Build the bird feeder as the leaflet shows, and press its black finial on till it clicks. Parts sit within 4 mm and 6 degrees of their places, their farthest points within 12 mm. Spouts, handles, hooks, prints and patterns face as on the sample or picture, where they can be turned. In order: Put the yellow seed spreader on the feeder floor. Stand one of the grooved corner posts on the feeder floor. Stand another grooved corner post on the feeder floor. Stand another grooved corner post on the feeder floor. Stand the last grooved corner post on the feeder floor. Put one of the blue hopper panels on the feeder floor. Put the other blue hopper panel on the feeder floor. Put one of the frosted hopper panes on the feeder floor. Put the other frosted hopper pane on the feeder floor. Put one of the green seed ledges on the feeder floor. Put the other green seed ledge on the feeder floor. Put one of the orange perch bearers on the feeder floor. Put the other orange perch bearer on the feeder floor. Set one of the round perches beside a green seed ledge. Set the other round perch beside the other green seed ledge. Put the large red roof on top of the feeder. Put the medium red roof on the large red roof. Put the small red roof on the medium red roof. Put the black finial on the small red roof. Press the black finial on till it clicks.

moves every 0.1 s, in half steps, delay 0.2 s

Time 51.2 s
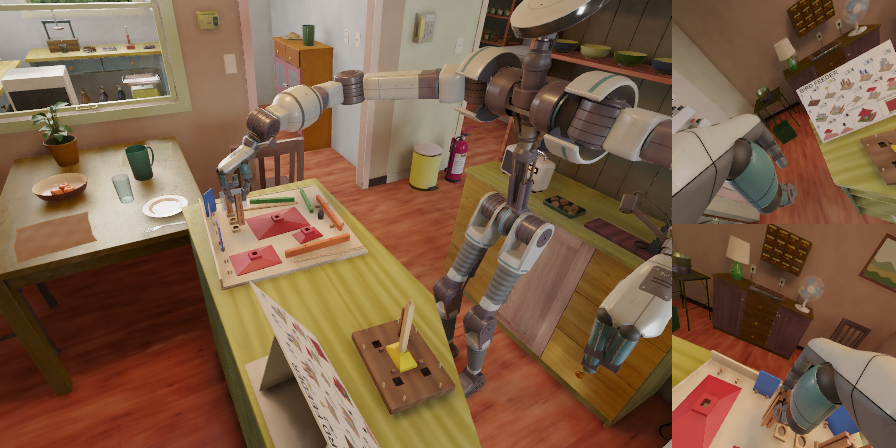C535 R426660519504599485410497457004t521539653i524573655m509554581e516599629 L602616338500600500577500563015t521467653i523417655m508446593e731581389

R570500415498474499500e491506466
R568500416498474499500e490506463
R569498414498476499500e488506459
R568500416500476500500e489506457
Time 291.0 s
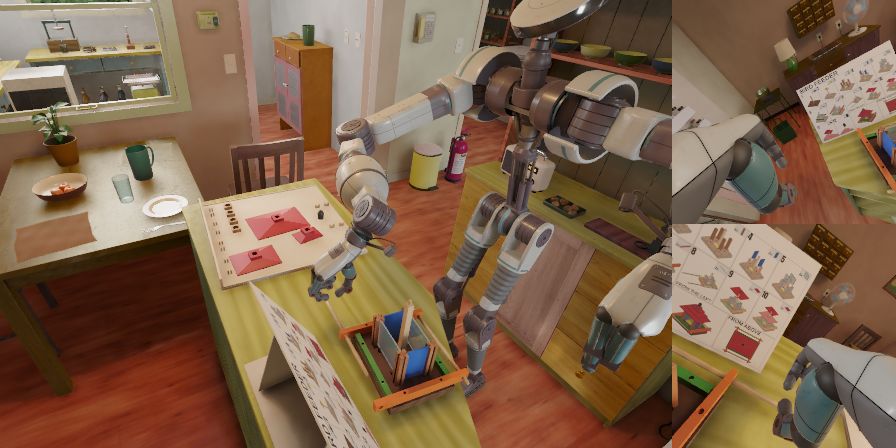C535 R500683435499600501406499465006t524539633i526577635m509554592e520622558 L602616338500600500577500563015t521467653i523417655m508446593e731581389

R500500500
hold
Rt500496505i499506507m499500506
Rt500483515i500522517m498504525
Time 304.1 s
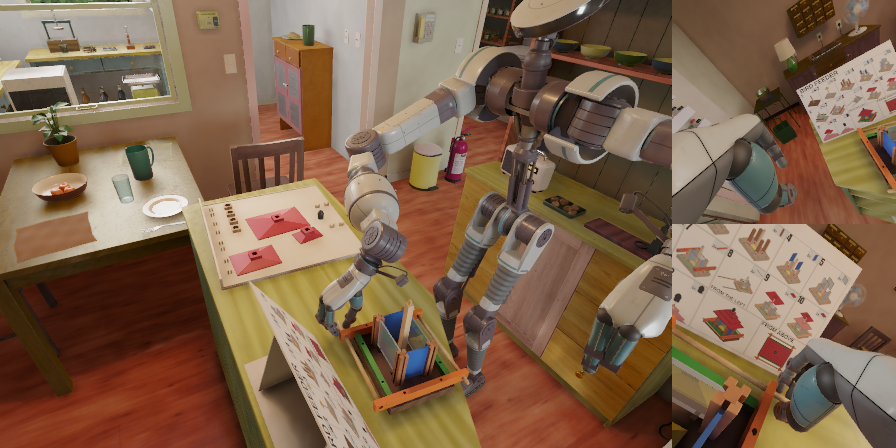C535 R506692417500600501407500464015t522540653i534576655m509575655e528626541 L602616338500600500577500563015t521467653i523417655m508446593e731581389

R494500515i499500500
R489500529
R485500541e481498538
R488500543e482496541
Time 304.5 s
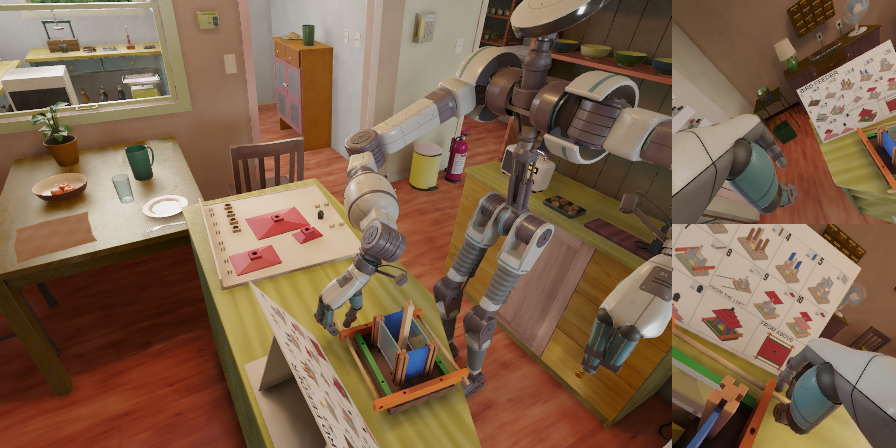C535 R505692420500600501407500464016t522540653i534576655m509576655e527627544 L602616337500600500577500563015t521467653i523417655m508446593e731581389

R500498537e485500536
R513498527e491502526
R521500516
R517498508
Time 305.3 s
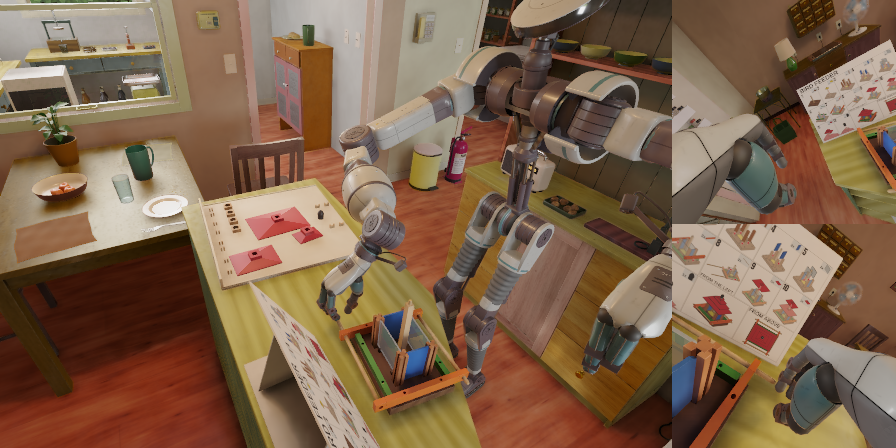C535 R507691429500600501407500464016t522539653i533576655m509576655e523627553 L602616338500600500577500563015t521467653i523417655m508446593e731581389

R501500496
R503500492
R506500489
R506500489
R504500488
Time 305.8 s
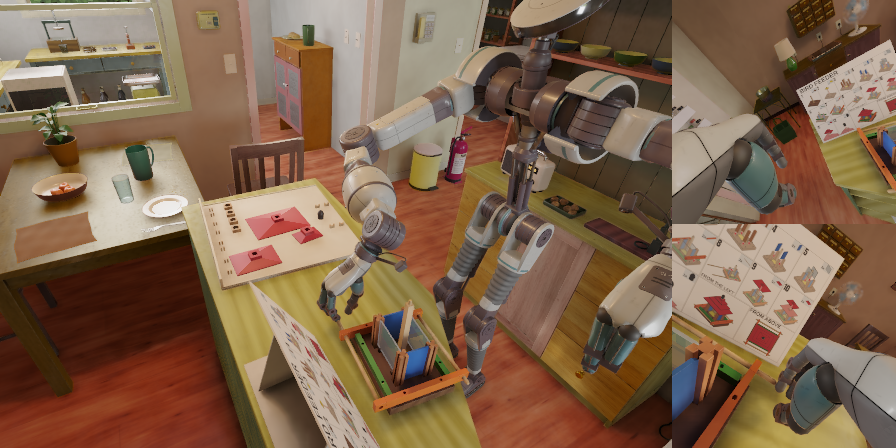C535 R508691428500600501407500464016t522539653i533576655m509576655e524627552 L602616338500600500577500563015t521467653i523417655m508446593e731581389

R504500488
R506500489
R504500491
R503500490
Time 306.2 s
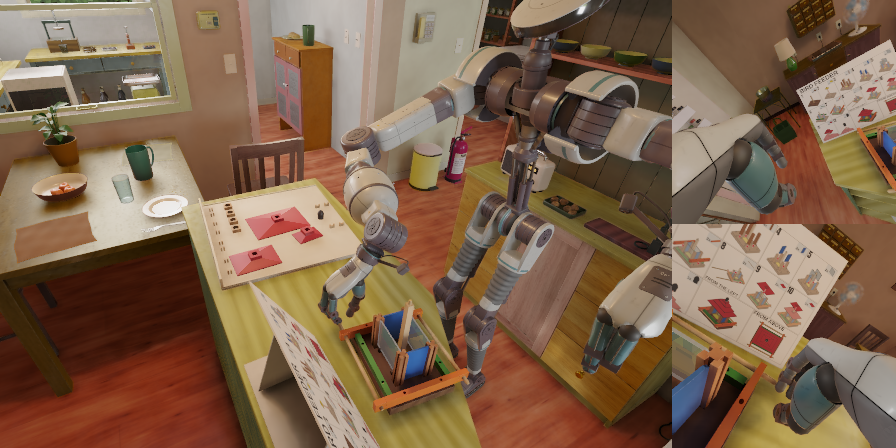C535 R509691425500600501407500464016t522539653i533576655m509576655e525627549 L602616338500600500577500563015t521467653i523417655m508446593e731581389

R502500491
hold
R501500498
R501500498
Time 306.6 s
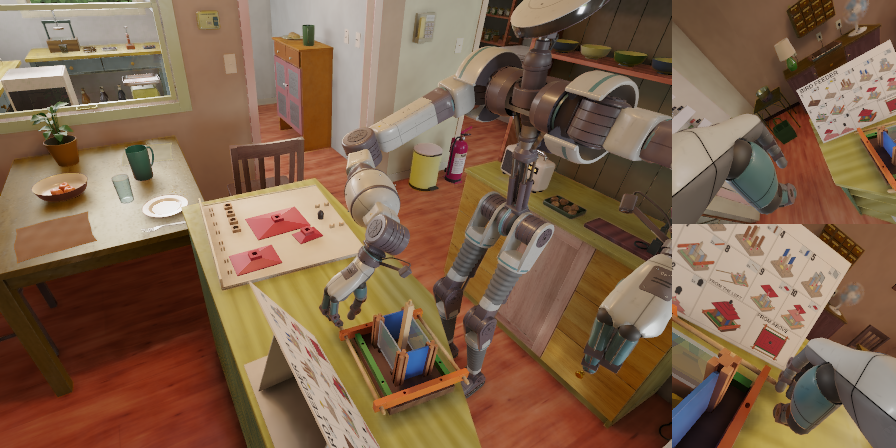C535 R509691423500600501407500464016t522539653i533576655m509576655e526627547 L602616338500600500577500563015t521467653i523417655m508446593e731581389

hold
R499500504
R498500506
hold
hold
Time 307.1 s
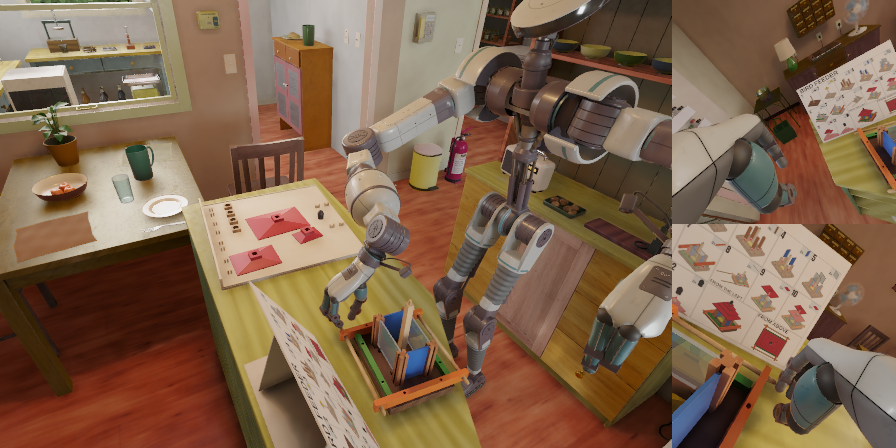C535 R509691424500600501407500464016t522539653i533576655m509576655e526627548 L602616337500600500577500563015t521467653i523417655m508446593e731581389

hold
R500486500
R500468500e492480501
R499448502e486470502
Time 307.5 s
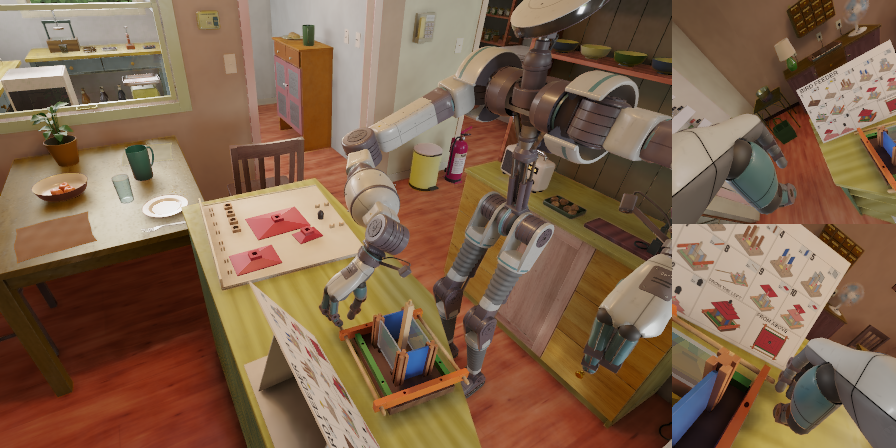C535 R509690424500600501407500464016t522539653i533576655m509576655e525627548 L602616338500600500577500563015t521467653i523417655m508446593e731581389

R494442511e484470511
R481456538497500498500e477484545
R464476568492500497500e470496585
R453500590491498496500e471506606
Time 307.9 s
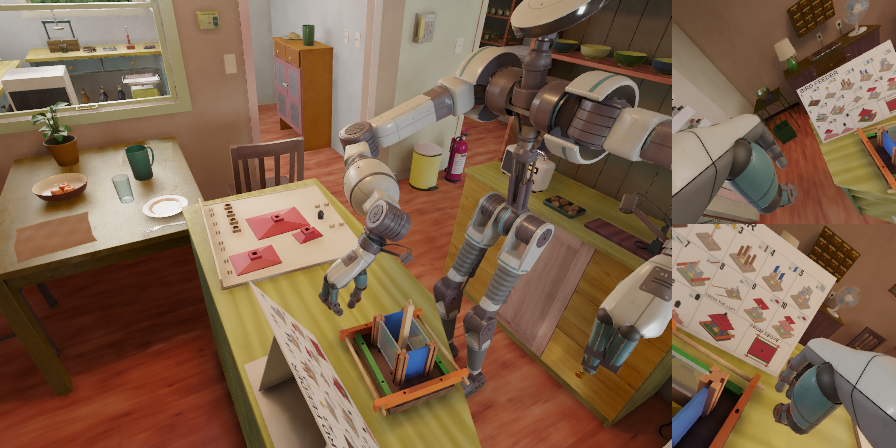C535 R507679429500600499407500464016t522539653i533576655m509576655e522621552 L602616337499600500577500563015t521467653i523417655m508446593e731581389

R451508596491498496500e478510613
R452512594492498494500e484510612
R456516592490498493500e489508612
R455514591491500496500e494504612
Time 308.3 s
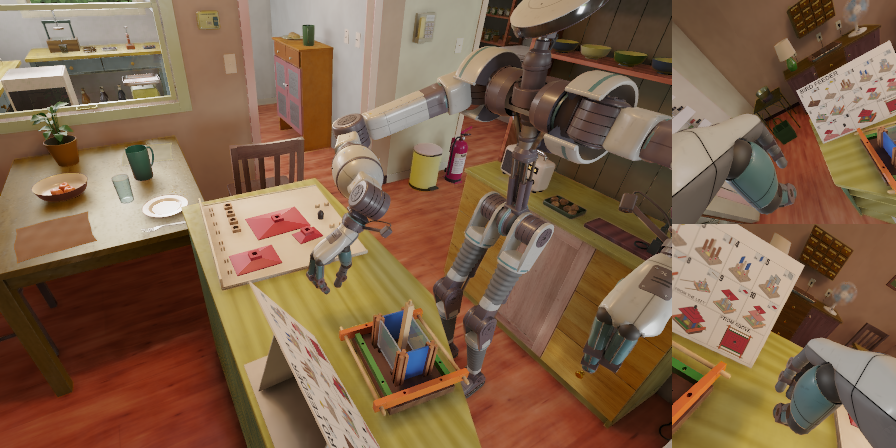C535 R498681447503600493407500463016t522539653i533576655m509576655e517623576 L602616338500600500577500563015t521467653i523417655m508446593e731581389

R454514593491500496500e500500610
R454516595491498496500e504500608
R454512593491498496500e508496606
R460514585492500494500e511496593
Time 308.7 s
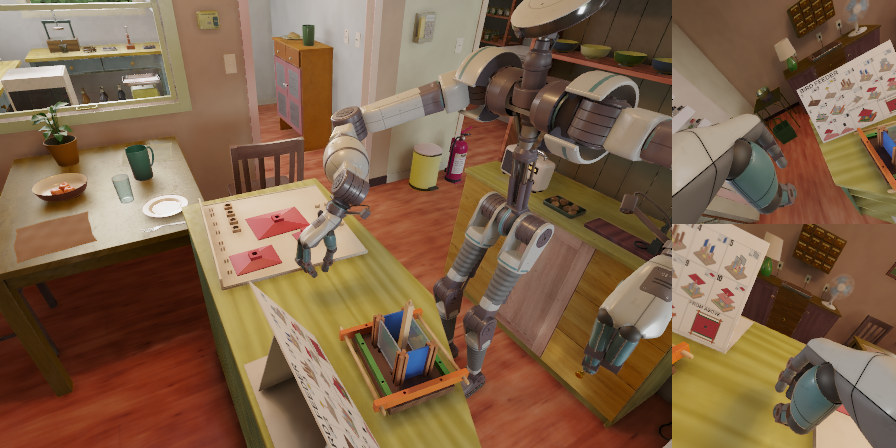C535 R487684470506599485408500462016t522539653i533576655m509576655e516624600 L602616338499600500577500563015t521467653i523417655m508446593e731581389

R462512574494500495500e512494578
R471510556495498496500e512494561
R479508539496498499500e509496544
R487502520
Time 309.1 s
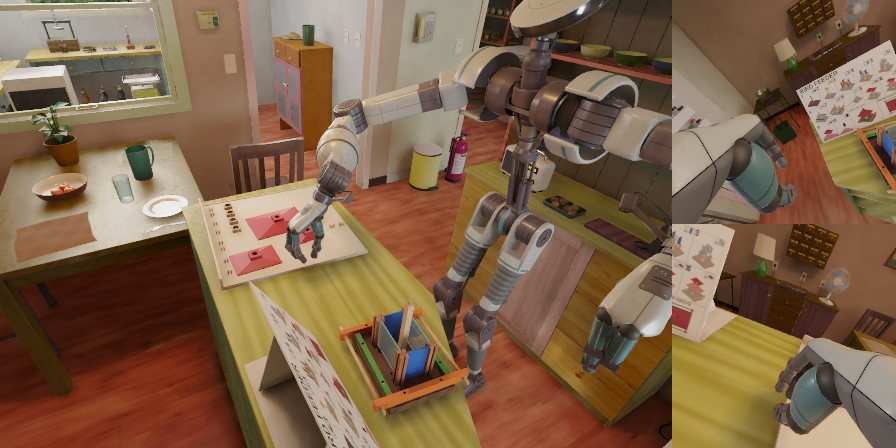C535 R481686483509598481408501461016t522539653i533576655m509576655e519623617 L602616338500600500577500563015t521467653i523417655m508446593e731581389

hold
hold
R500500500
Ri500501500
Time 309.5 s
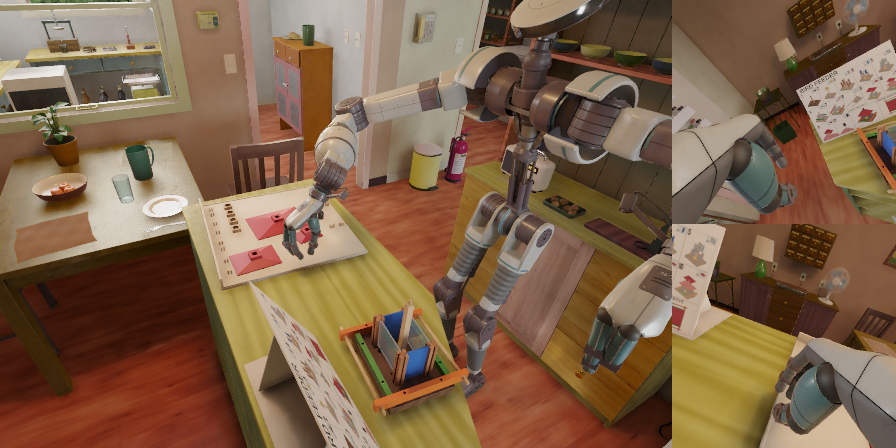C535 R479687486509598480408501461016t522539653i533576655m509576655e519622620 L602616337500600500577500563015t521467653i523417655m508446593e731581389

Rt499494502i500508502m499496497
Rt499478504i498525504m498483482
Rt500461502i494538502m499476459
Rt501458498i491538498m500483449
Rt501468496i493529495m501495462
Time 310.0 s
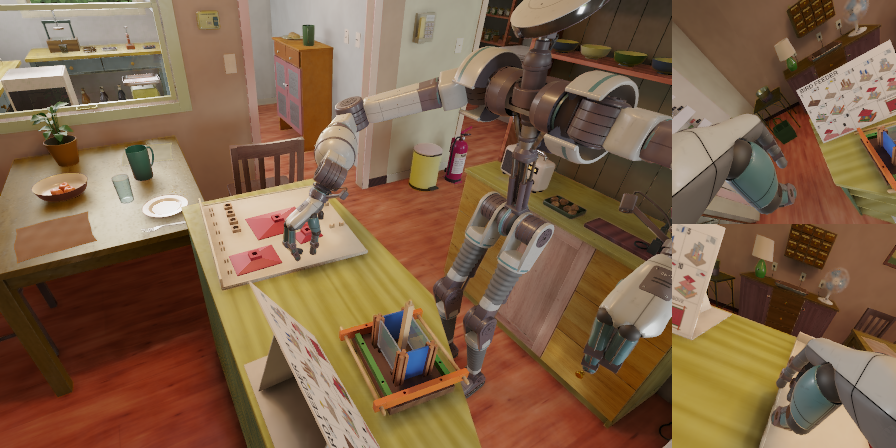C535 R479686486509598480408501461050t521511657i530608658m507554624e519622620 L602616338500600500577500563015t521467653i523417655m508446593e731581389

Rt500482496i493515495m501500482
Rm501500494
Rm500501496
R499500502498500499500t500502501i499499501
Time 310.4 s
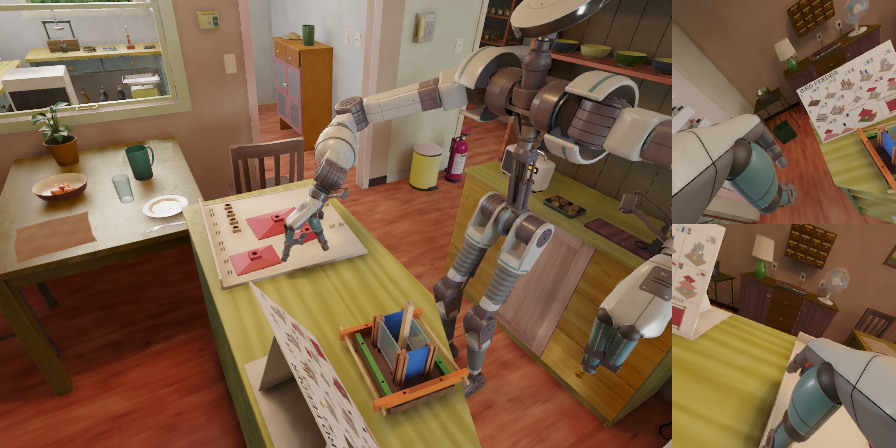C535 R479686486509598480408501461081t521487652i522625654m508553596e519622620 L602616338500600500577500563015t521467653i523417655m508446593e731581389

R492498514t500506501i500496500
R483496532497500498500t500509501i500492500
R473494553495500496500t500511501i500491500
R467494568492500497500t500511500i500490500
